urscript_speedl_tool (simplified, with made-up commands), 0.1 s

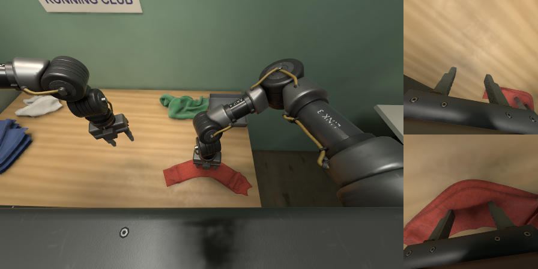R 22 652 244, 0 100 0, 100 0 -10, 70. L -319 510 300, 1 100 0, 94 -1 35, 59. Base. Head 0 57. Camera 1519, 0 84 54, 100 0 0

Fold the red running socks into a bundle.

right: speedl(in_tool([0.009, -0.001, 0.001, 0.00, 0.00, 0.00]), a=5)
right: rq_move(111)
left: speedl(in_tool([0.000, 0.000, 0.000, 0.00, 0.00, 0.00]), a=5)
left: rq_move(119)
set_base([0.000, 0.000, 0.00])
set_head([0.00, 0.00])
